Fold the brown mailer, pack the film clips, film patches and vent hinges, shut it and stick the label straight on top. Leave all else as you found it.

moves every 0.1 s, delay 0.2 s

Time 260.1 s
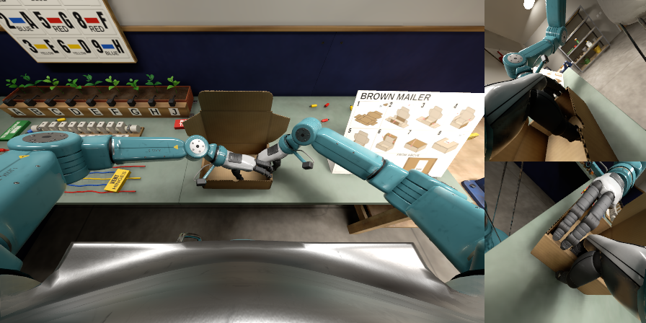C557 R526635328510599499401510504007t515536623i521558625m504558624e597582283 L512625316541591500409541504089t515501624i521398624m504395625e409563297 E500557

R500479500t500497500i500503500m500503500 L483472501t500489501i500510501m500505500
R500459500t500494500i500507500m500506500 L460468501t501489500i500509500m500506500
R501449500500502501500t500487501i500513501m500512501 L446471500t500504499i500499499m500503499
R505451498499505502500t500482501i500517501m500517501 L442477500499499501500i500499499m500505500
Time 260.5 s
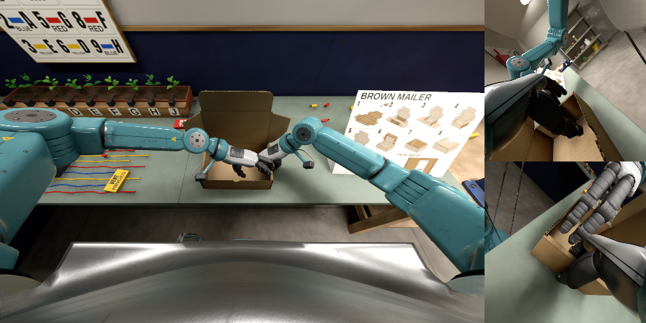C557 R526630328510599499401510504013t515533623i521561624m504562624e598580283 L507615316537593500407537504071t515491625i521409626m504400626e402552297 E500557

R515464496499513504500t500479501i500519501m500519501 L441486500498498502500m500505500
R524477494498521507500t500480500i500518500m500518500 L440493500498497502500m500505500
R528486493498526508500t500480500i500518500m500518500 L438497500498497502500m500504500
R528489493498527508500t500483500i500518500m500518500 L441498500499497502500
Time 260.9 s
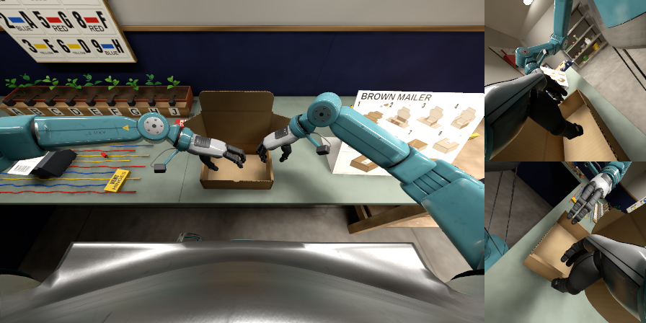C557 R529613327507600498401507514047t515516624i521578626m504579625e604575283 L486607316536593500407536502074t515496624i521410625m504405625e388548286 E500557

R528490493498526508500t500486499i500511500m500514500 L462499500499498501500
R528491492498526508500i500507499 L486500500
R529492492498526509500
R529491493498526509500
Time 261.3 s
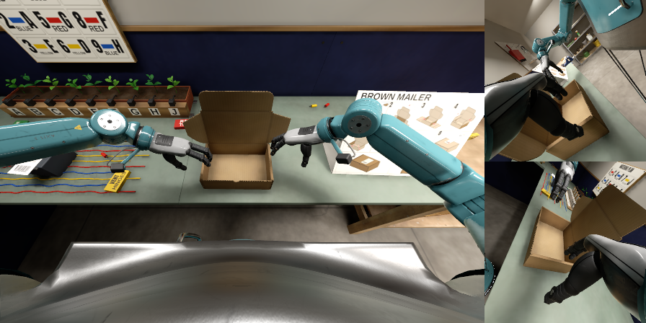C557 R542607324492600495416496554095t515492624i521602625m504602625e621571266 L464606316535594500406535497073t515497624i521410625m504409625e377546271 E500557

R528490492498526508500
R525491492498524507500 L499501500
R516495495499515505500
hold
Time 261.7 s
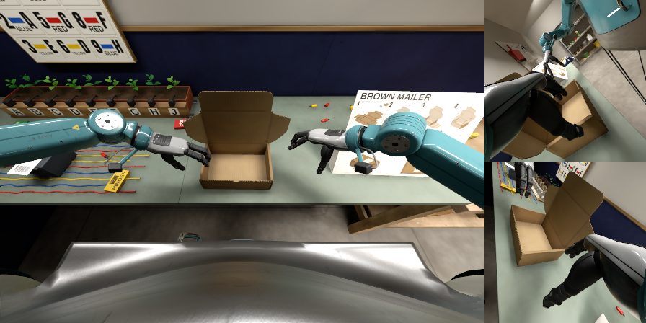C557 R553603321479598498443489582096t515490624i521603625m504604625e631561251 L463606316534594500406534497072t515497624i521410625m504409625e376546272 E500557

hold
hold
hold
hold
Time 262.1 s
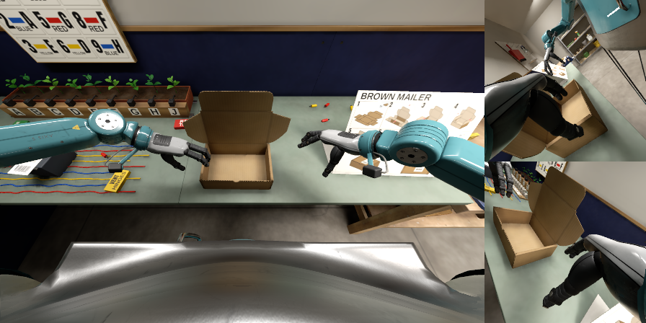C557 R556602320476597500451488586096t515490624i521603625m504604625e632558249 L463606316534594500406534497072t515497624i521410625m504409625e376546271 E500557

L500500499
R500500499 L500499499
L500499499
hold
hold
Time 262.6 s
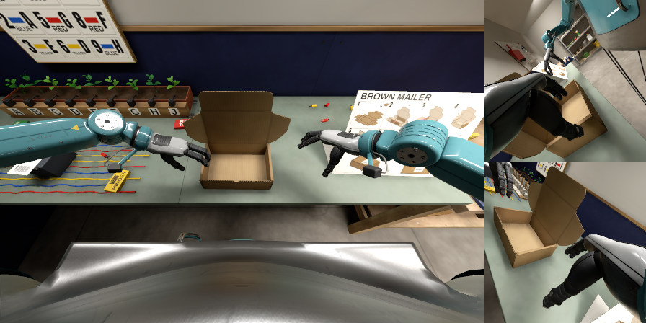C557 R556602320476597500451488586096t515490624i521603625m504604625e633558249 L463606316534594500406534497072t515497624i521410625m504409625e376546271 E500557

R501501500
E493499
E471495
R500500500 E439488
E407481
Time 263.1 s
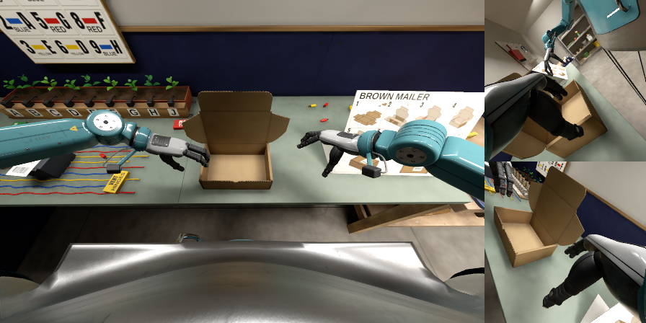C557 R553602321476597499448488584096t515490624i521603625m504604625e632558253 L460606314534594501406534494072t515497624i521410625m504409625e375546267 E498557

E386477
E381476
E394479
E422485
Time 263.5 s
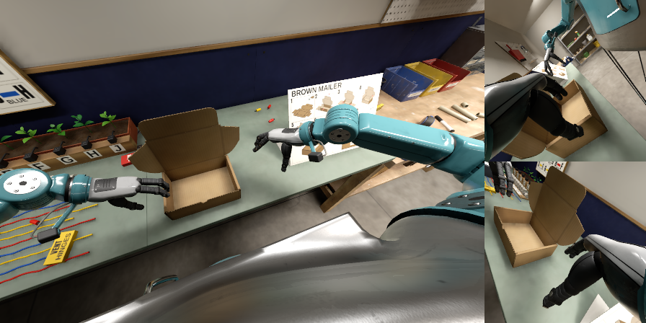C552 R510604333479597489417488554096t515490624i521603625m504604625e610560306 L430607287531594516418534454072t515497624i521410625m504409625e373548207 E473552

hold
hold
hold
hold
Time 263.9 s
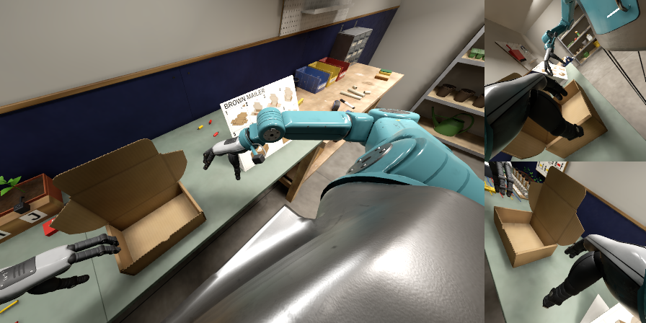C549 R483605331482597483405488530096t515490624i521603625m504604625e587561331 L418608265525594523433534434072t515497624i521410625m504409625e384549174 E457549

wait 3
B500499500
B500495500
B499488501
B499481501
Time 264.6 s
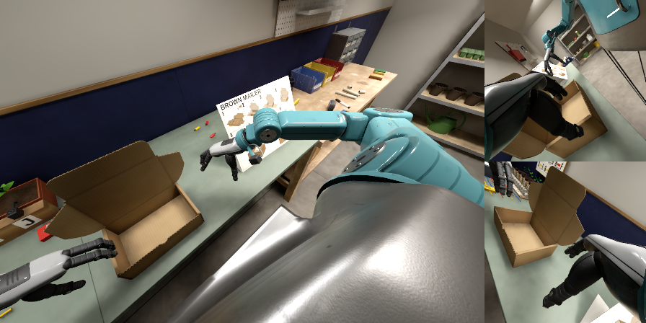C549 R482605331482597483405488529096t515490624i521603625m504604625e587561332 L417609265525594523433534434072t515497624i521410625m504409625e385549173 E457549

B498475501
B498469501
B498463502
B497458502
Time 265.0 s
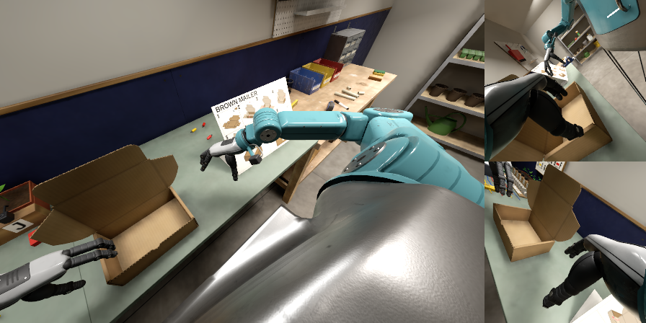C549 R482605331483597483405488529096t515490624i521603625m504604625e588561333 L417608265525594523433534434072t515497624i521410625m504409625e386549174 E457549

B497453502
B497448502
B496443502
B496440502
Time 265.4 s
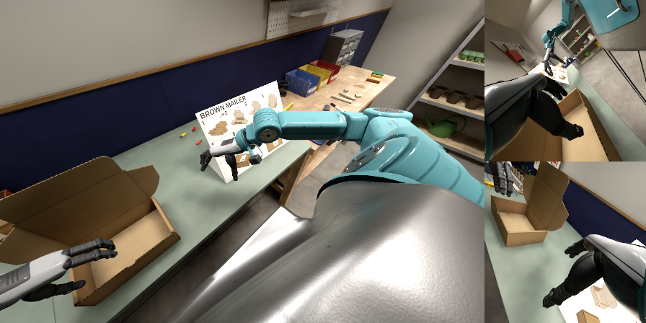C549 R482605331483597483405488529096t515490624i521603625m504604625e587561332 L417609265525594523433534434072t515497624i521410625m504409625e384549173 E457549

B496437503
B496434503
B495431503
B495430503
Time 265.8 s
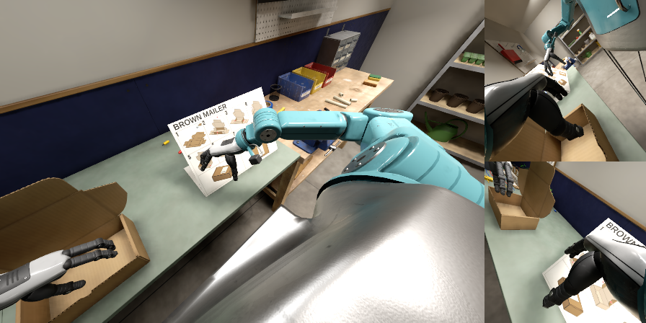C549 R482605331482597483405488529096t515490624i521603625m504604625e589561334 L417608265525594523433534434072t515497624i521410625m504409625e387549175 E457549

B496429503
B496429503
B495429503
B495430503
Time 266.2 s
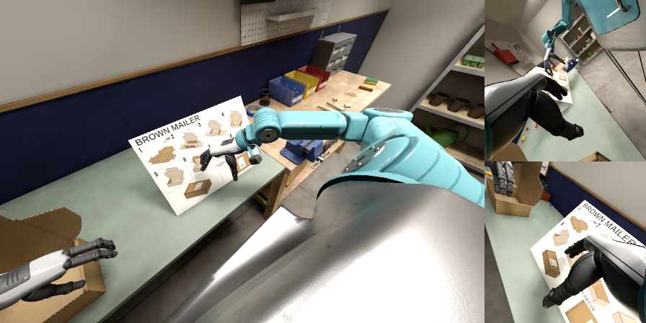C549 R482605331482597483405488529096t515490624i521603625m504604625e589561335 L417608265525594523433534434072t515497624i521410625m504409625e387549175 E457549

B496431503
B496433503
B496436503
B496439503
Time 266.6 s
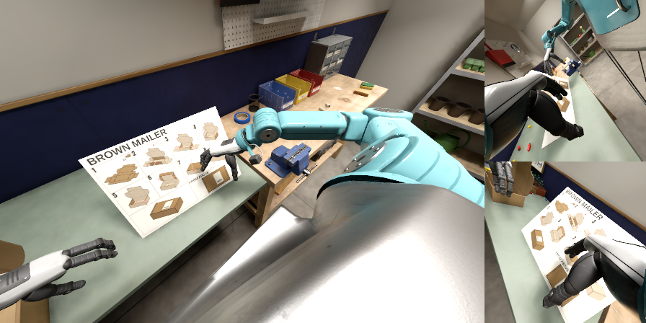C549 R482605331482597483405488529096t515490624i521603625m504604625e589561334 L417608265525594523433534434072t515497624i521410625m504409625e387549175 E457549

B496443502
B496447502
B497452502
B498457502
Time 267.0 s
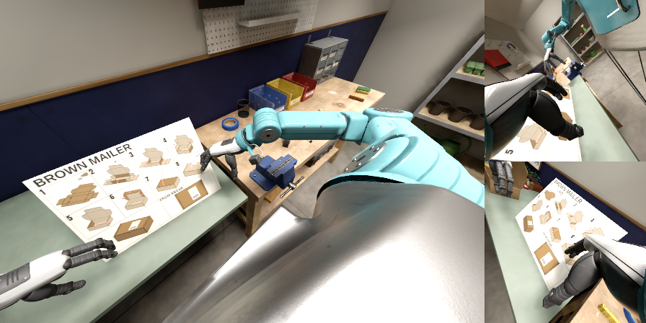C549 R482605331482597483405488529096t515490624i521603625m504604625e588561334 L417608265525594523433534434072t515497624i521410625m504409625e386549174 E457549

B498462502
B498467502
B498473501
B498480500
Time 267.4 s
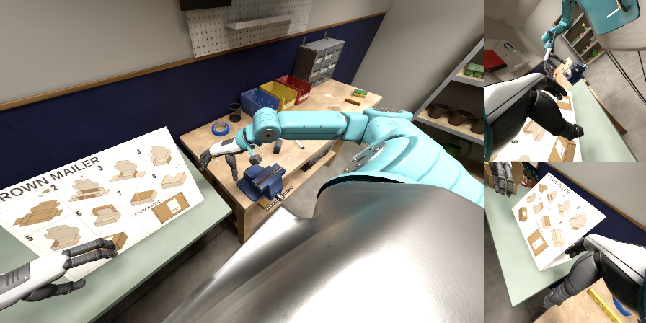C549 R482605331482597483405488529096t515490624i521603625m504604625e587561333 L417608265525594523433534434072t515497624i521410625m504409625e385549174 E457549

B499487500
B500493501
B503495504
B512490513
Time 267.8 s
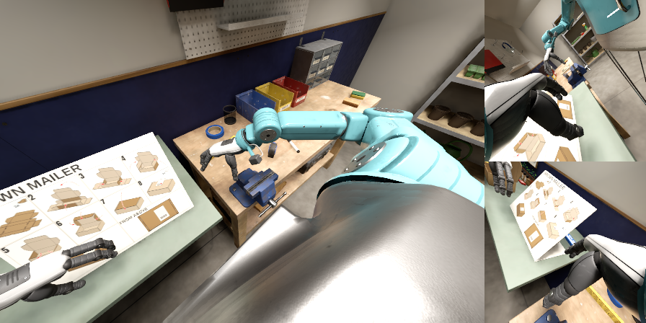C549 R482605331482597483405488529096t515490624i521603625m504604625e586561332 L417608265525594523433534434072t515497624i521410625m504409625e384549173 E457549

B525481525
B535473535
B539469539
B537471537
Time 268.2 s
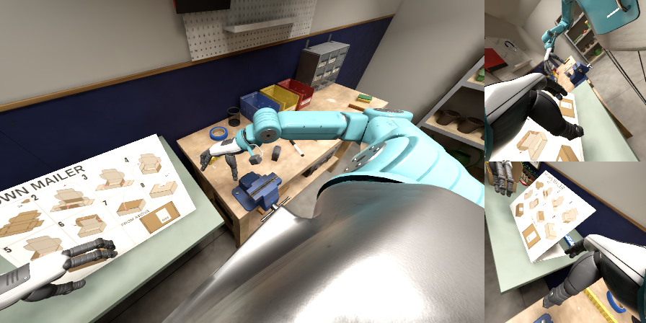C548 R482604331482597484405488529096t515490624i521603625m504604625e584561337 L417608265525594524433534434072t515497624i521410625m504409625e384549175 E457549

B529478529
B515488516
hold
hold
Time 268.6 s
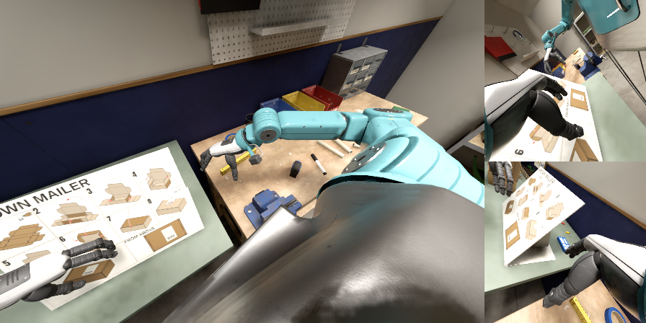C549 R482605331483597483405488529096t515490624i521603625m504604625e586561331 L417609265525594523433534434072t515497624i521410625m504409625e384549172 E457549

hold
hold
hold
hold
